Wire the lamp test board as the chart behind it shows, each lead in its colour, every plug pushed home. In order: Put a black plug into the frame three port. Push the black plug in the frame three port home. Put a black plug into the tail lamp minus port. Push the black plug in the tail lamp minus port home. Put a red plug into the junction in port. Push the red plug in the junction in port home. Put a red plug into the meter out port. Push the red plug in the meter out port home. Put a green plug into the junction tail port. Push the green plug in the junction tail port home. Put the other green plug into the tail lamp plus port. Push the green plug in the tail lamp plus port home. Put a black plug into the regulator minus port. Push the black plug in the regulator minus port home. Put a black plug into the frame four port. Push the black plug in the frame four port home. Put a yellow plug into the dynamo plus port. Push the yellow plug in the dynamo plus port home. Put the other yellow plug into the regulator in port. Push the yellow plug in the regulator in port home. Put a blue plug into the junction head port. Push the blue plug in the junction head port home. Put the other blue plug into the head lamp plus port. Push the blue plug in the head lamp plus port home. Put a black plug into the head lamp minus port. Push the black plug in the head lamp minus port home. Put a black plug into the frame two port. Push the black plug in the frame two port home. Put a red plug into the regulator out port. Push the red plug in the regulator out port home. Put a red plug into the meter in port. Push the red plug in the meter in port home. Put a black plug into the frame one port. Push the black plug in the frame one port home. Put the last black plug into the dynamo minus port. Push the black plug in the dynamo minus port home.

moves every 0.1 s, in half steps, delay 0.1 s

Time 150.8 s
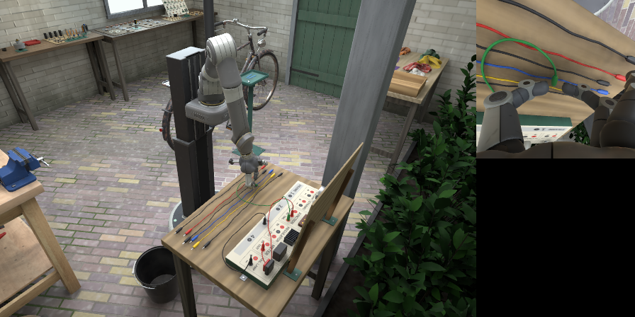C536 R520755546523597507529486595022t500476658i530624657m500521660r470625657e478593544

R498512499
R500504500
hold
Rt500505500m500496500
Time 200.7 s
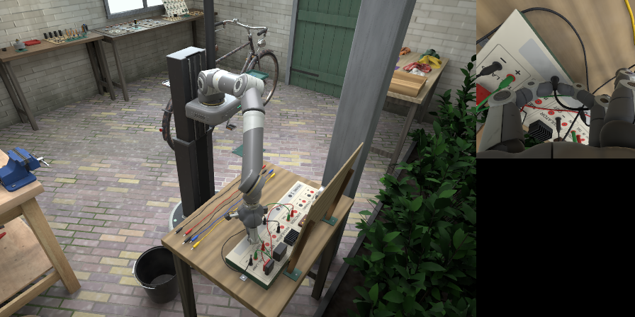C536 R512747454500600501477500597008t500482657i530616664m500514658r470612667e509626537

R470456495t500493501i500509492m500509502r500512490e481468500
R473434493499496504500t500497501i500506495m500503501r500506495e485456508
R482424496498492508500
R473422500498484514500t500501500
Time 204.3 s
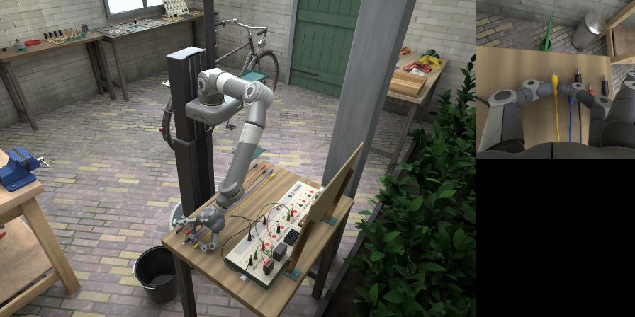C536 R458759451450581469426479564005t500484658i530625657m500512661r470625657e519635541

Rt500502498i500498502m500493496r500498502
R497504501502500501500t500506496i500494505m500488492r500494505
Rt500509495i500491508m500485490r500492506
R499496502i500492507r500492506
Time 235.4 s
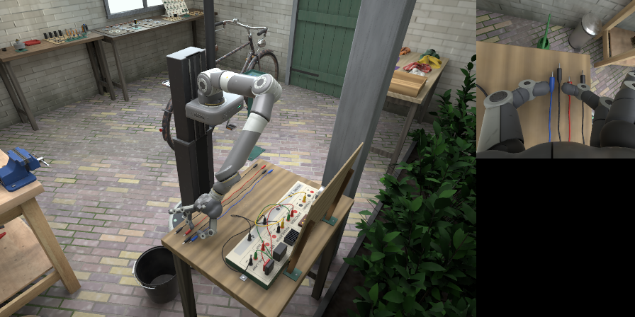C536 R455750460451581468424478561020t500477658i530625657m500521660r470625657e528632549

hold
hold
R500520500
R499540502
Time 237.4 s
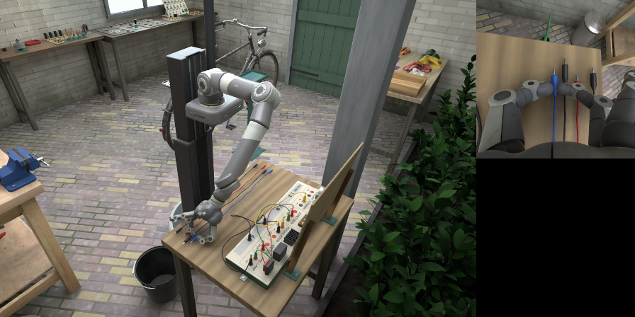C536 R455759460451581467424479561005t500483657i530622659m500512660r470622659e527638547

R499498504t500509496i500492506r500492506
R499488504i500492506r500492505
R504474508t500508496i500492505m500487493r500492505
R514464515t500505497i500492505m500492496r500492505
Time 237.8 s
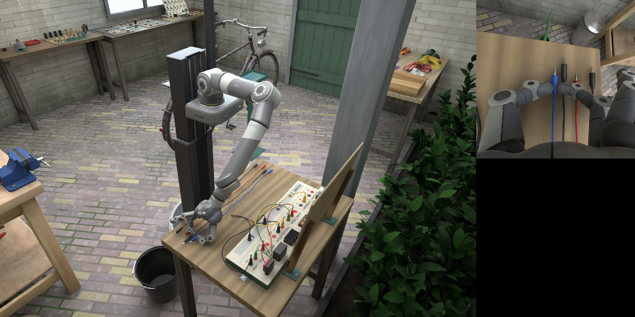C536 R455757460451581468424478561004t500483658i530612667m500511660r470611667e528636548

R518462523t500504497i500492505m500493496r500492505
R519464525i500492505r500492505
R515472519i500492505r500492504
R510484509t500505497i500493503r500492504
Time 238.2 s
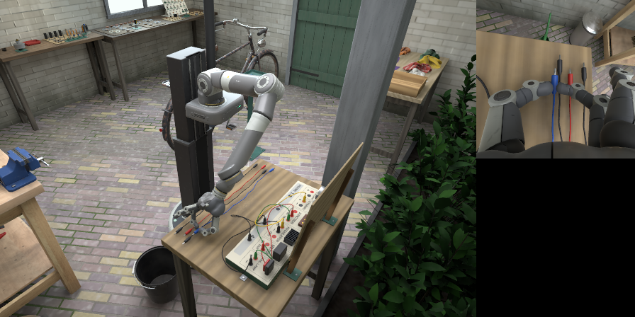C536 R459750465451581467424478561005t500483658i530603672m500511660r470603672e531630552

R503496503r500494503
hold
Ri500498501
hold
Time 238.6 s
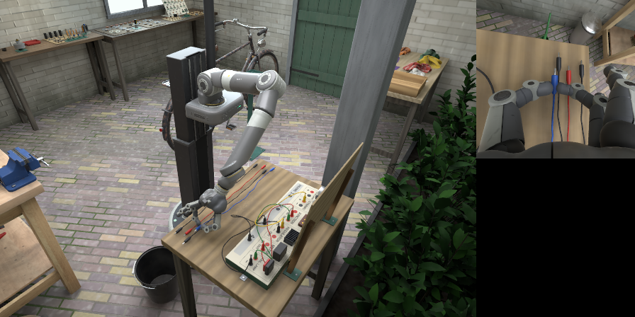C536 R460748466451581468424478561005t500483658i530596676m500511660r470595676e532629554

hold
R512466502507504492500
R525432506516506482500e463416498
R545412510525508474500t500506497m500492496e448398500
R565412515531510468500t500507496m500490495e444410499
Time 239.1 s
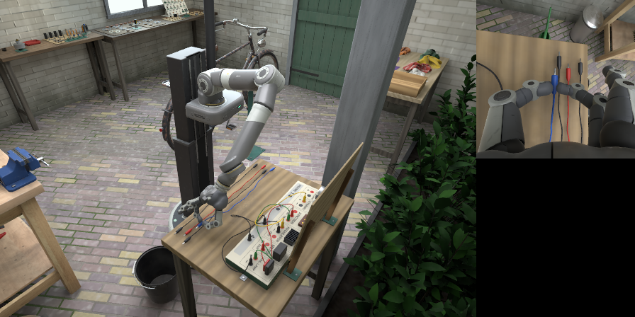C536 R464739467457587476424480562005t500483658i530595676m500511660r470595676e526615554

R591434519532512466500m500489494e453438497
R608464524532512466500t500508495m500487493e463468490
R617482527534510467500t500509495m500486492
R619490528534510467500t500510494m500485491
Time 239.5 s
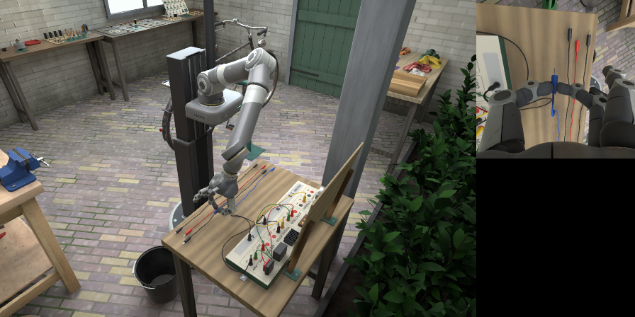C536 R485727473479598500425484564004t500483658i530595676m500511660r470595676e518606553

R619494528532510466500
R619494528532510466500
R621494529532510466500
R621496529532512466500
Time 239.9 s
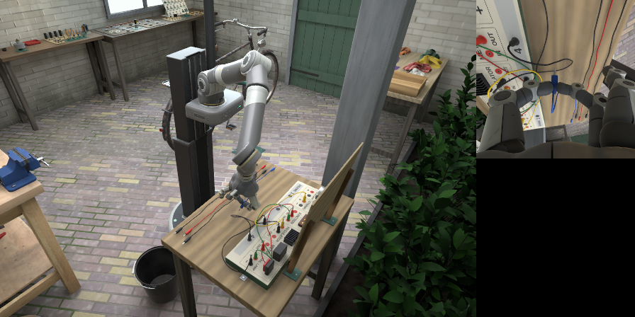C536 R508725479500598521426486566004t500483658i530595676m500511660r470595676e515608549

R620496531533512464500
R620496531531510464500
R619498530530510466500
R619500530532512466500
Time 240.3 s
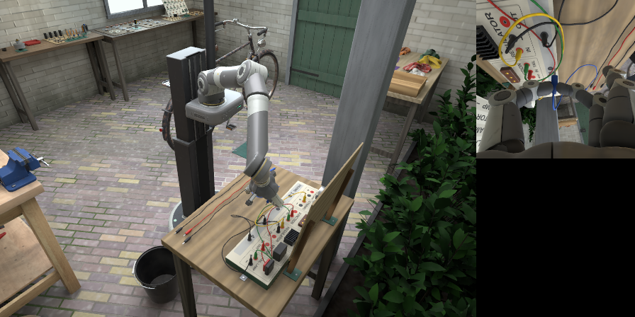C536 R538724486528585543428489569004t500483658i530595676m500511660r470595676e511618541

R609510527532512466500
R593524524529510468500
R564546517521508475500
R537562508511506485500
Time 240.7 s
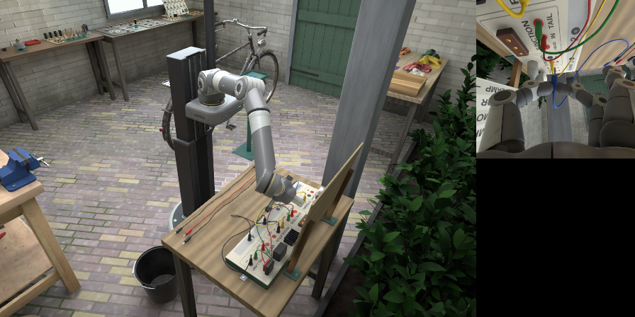C536 R560727492549566558431489572004t500483658i530595676m500511660r470595676e509633535

R518566504505504491500
R506562502504502495500
R500540500
R500518500t500507496i500499500m500490495r500499500
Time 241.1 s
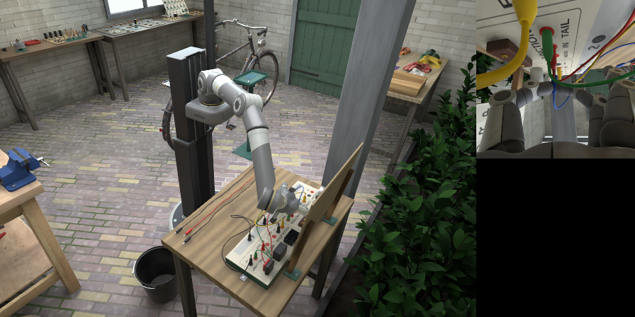C536 R564739493553560560432489572004t500483658i530595676m500511660r470595676e508644533

Rt500505497m500492496
hold
R500500500
Ri500501500
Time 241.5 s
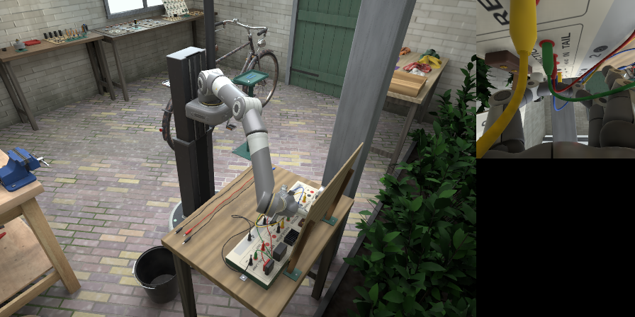C536 R564741493553560559432489572004t500483658i530594676m500511660r470594676e508646533

hold
hold
hold
R498504499504502495500
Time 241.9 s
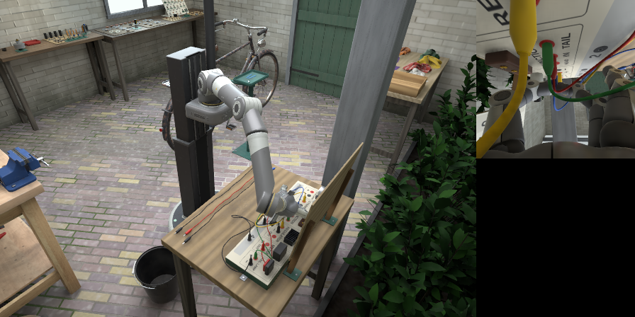C536 R564742493553560559432489572004t500483658i530595676m500511660r470594676e508646533

R497508497507502492500
Rt500506497m500491495r500501500
R500502500503500497500m500492496
hold
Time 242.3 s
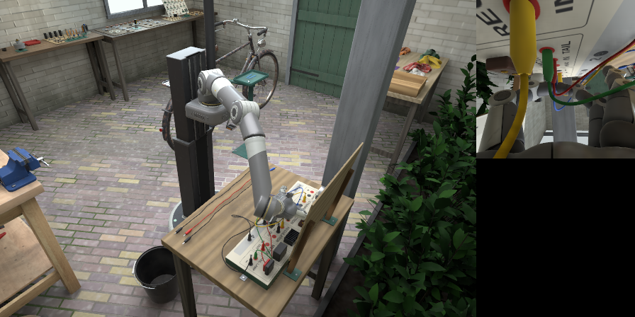C536 R564743492556556561432489573004t500483658i530595676m500511660r470594676e505650531

hold
hold
R499502502500506500500
R499500502500514500500
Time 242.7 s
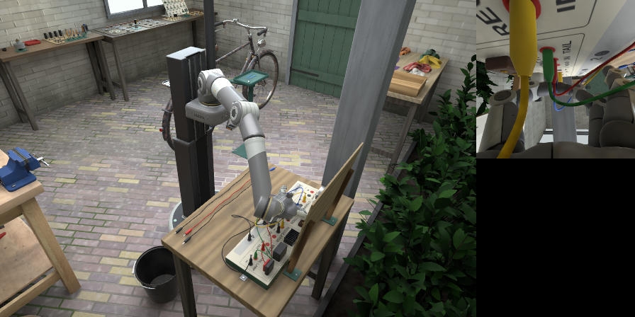C536 R564743493557556561432489573004t500483658i530595676m500511661r470595676e505650531

R497498501499516502500
R497500501499514502500
R499500502500508500500
hold
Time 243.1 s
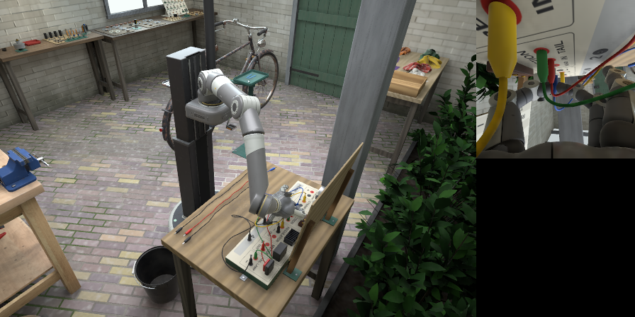C536 R564743493562556555440489579004t500483658i530595676m500511661r470595676e506644532

hold
hold
hold
R500500500502500501500
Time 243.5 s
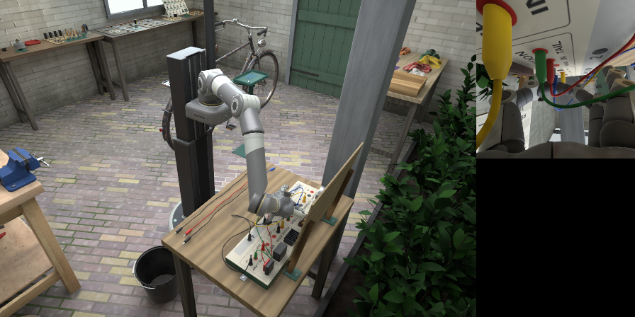C536 R564743493563556554441489580004t500483658i530595676m500511661r470595676e506643532

R500504500
R500508500
R500508500
R500508500
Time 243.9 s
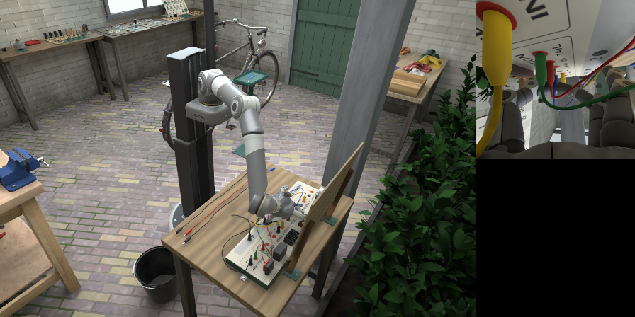C536 R564744493563556555441488580004t500483658i530595676m500511661r470595676e506644532

hold
hold
hold
R497502501503500499500m500490495
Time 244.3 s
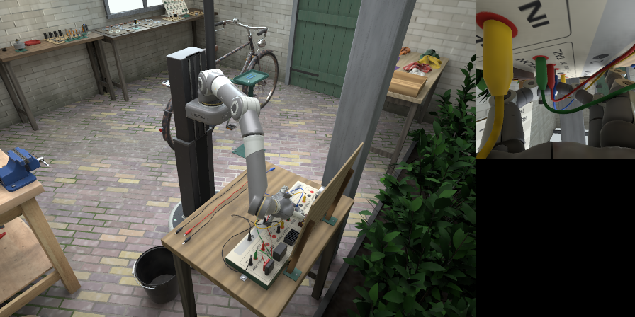C536 R564745493563556554441488580004t500483658i530595676m500511661r470595676e506645532

R495500503505500497500t500507496m500488493
R495502503507500498500t500508496m500487493
R495502503t500510495m500485491
R497504503504500501500t500511494m500482489
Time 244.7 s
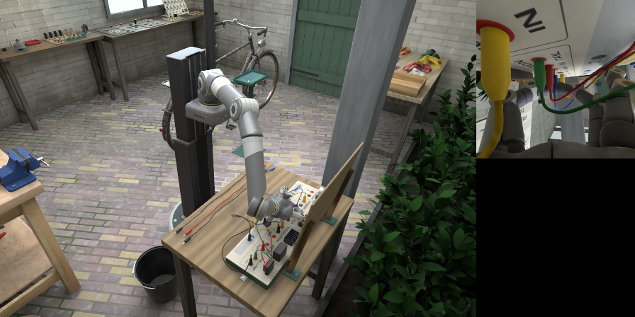C536 R563744493563553556441487580004t500484658i530595676m500511661r470595676e505647531

R497506503t500513493m500480487
R497508501t500514492m500478485
R499510502t500515491m500475482
R499510502
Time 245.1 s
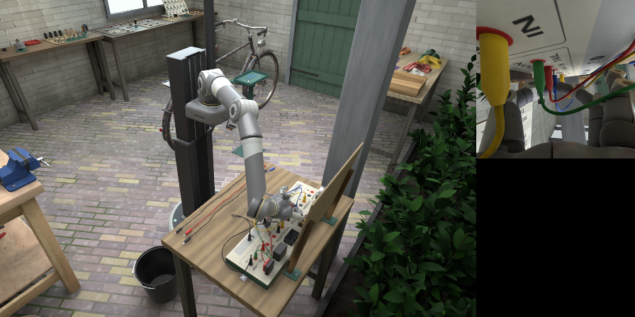C536 R563745493563553557441485579004t500484658i530595676m500512662r470595676e504649531

R499510504
hold
hold
R499506502
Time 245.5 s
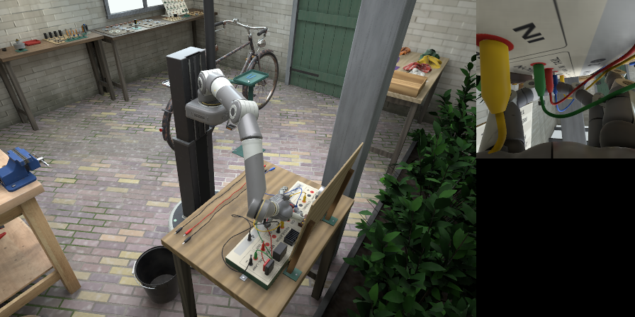C536 R563746493563553557441486579004t500484658i530595676m500512662r470595676e504649531

hold
hold
Rm500475483
R499504502t500510494i500508496m500482488r500508496
R500502500t500501497i500519490m500496494r500519490
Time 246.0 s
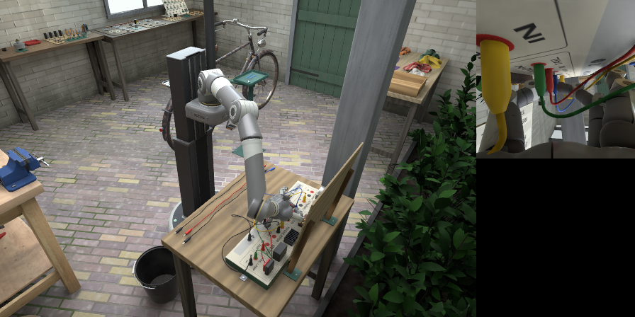C536 R563746493563553557441485579004t500484658i530596676m500512662r470596676e504649531

R500500500499500502500t500495500i500523486m500507498r500522486
R502498501488498511500t500494500i500520486m500509498r500520486
R504494501479494520500t500493501i500512490m500509500r500512490
R505494504473492525500t500496500i500510492m500504500r500510491
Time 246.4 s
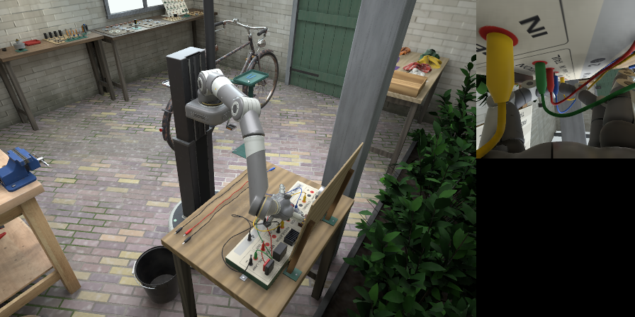C536 R563746493557562553440487579016t500479658i530618663m500519660r470618663e509643534

R503496503472494527500i500508493m500501500r500508493
R502496501472494527500i500504496r500505496
R503496503472492527500t500500501r500505496
R505496504472492527500r500502498
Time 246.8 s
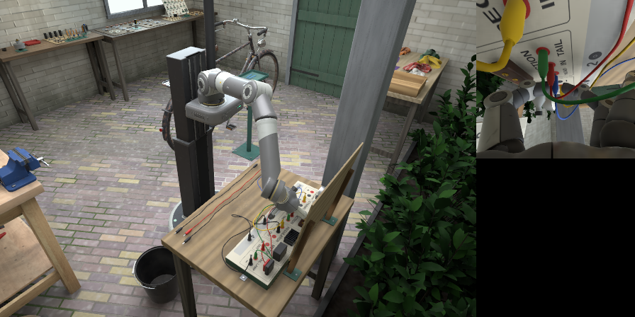C536 R563745493543580542439492579019t500478657i530624657m500520660r470624658e517633541

R505496504472492527500
R503498503472494529500
R503500503472494529500
R505498504472492527500
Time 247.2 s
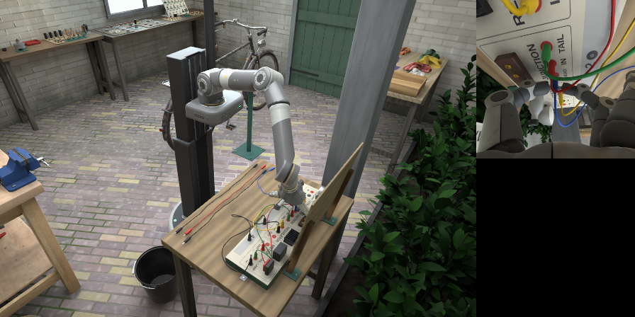C536 R563745493521595523436496576019t500478658i530624657m500520660r470623659e532623556

R505500504472492527500
R505500504472494527500
R503500503476494524500
R503500503484496516500
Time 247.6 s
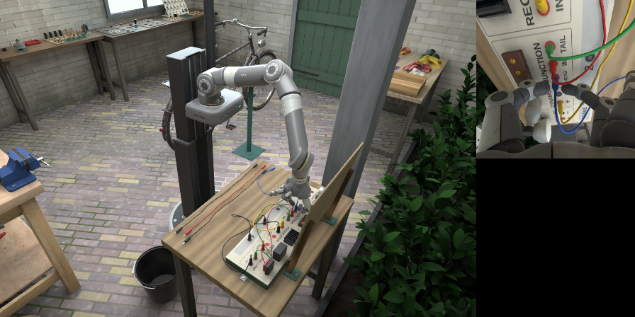C536 R564745494502600504432498573019t500478658i530624657m500520660r470623659e542622571

R499502502493498508500
hold
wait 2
Rt500504500m500496501r500502498
Rt500505500
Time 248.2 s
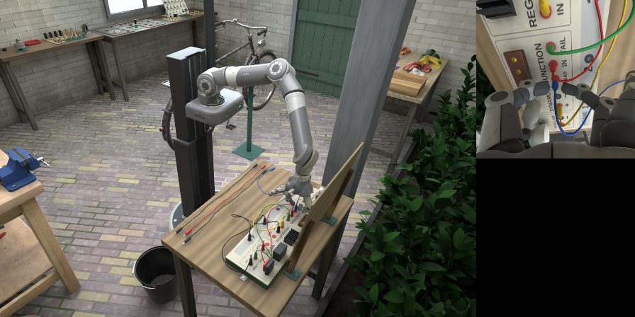C536 R564745494499600501432498573019t500478658i530624657m500520660r470623659e544622573

Rm500495500
Rt500504500m500494500
Rt500504500m500494500
Rt500502498i500499501m500494497r500502498
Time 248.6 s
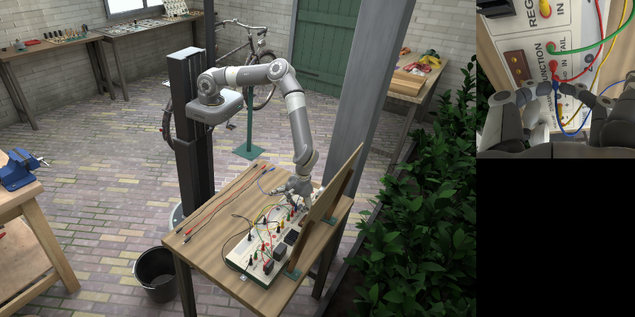C536 R564745494499600501432498573009t500482658i530624657m500515661r470622659e544622573

Rt500509493i500495505m500483489r500499501
R500500500t500516488i500493506m500473480r500496504
Rt500518487i500493506m500471478r500492506
Rt500519488i500492506m500470478r500491507
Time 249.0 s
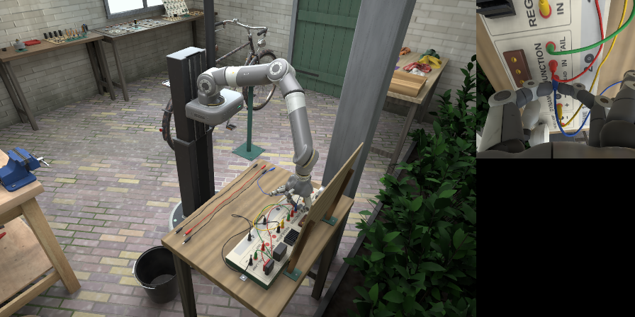C536 R564745494499600502432498573006t500484657i530619662m500513660r470619662e544623573

R501500498i500492506r500492506
R501504498t500519488i500492506r500492505
R500510500i500492505m500469478r500494504
R500516500i500492505r500495503
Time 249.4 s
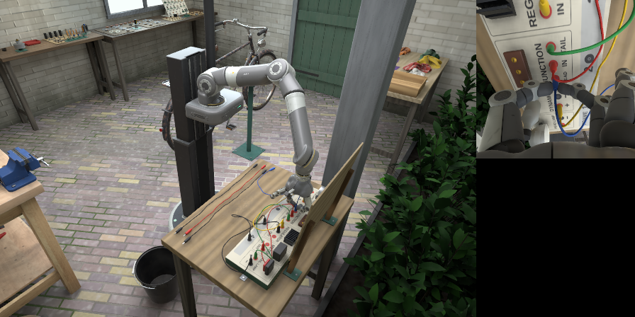C536 R564745494499600501432498573006t500484657i530612667m500513660r470610669e544623573

R499522502i500494504r500494503
R499526502i500493504r500496502
R499528502i500495502r500496502
Ri500498501r500495502
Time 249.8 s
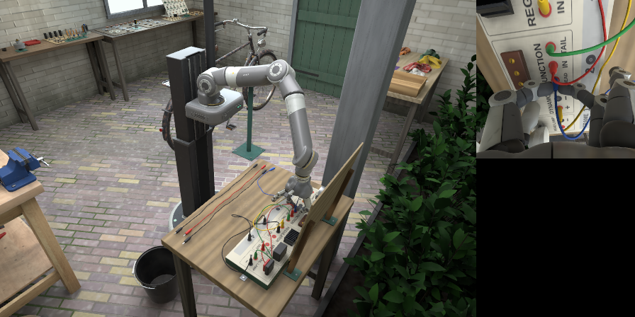C536 R564747494499600501432499573006t500484657i530602673m500514659r470602673e544624573

R499526502i500498501
Ri500496502r500495502
Ri500497501r500496502
hold
